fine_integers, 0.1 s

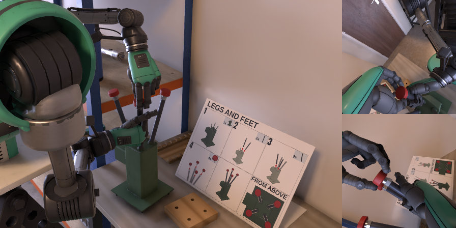R 464 16 320, 91 34 23, 37 -92 -9, 0, tips 64 97 78, 22 44 56, 5 45 53, -12 44 53, -28 41 60. L 407 -19 392, 14 16 -98, 42 88 20, 24, tips 15 -27 124, 24 -67 125, 6 -66 125, -10 -41 58, -22 -41 53. Base. Camera -283 -741 897, 66 58 -48, 66 -75 1
46439,1642,31965,-17436,-2367,-21637,0,6382,9749,7781,2242,4351,5649,496,4469,5340,-1195,4384,5325,-2847,4115,6045,40737,-1874,39177,6801,29524,2812,2432,1464,-2736,12417,2390,-6716,12547,635,-6620,12472,-994,-4127,5790,-2176,-4097,5262,0,0,0

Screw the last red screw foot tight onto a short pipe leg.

46335,1749,31792,-17741,-2346,-21429,0,6466,9554,8001,2252,4539,5575,496,4622,5218,-1212,4542,5165,-2853,4154,5975,40654,-1807,39140,14407,27216,3172,989,1469,-3084,12319,2334,-6369,12450,614,-6435,12468,-997,-4154,5685,-2153,-4118,5193,1,3,2
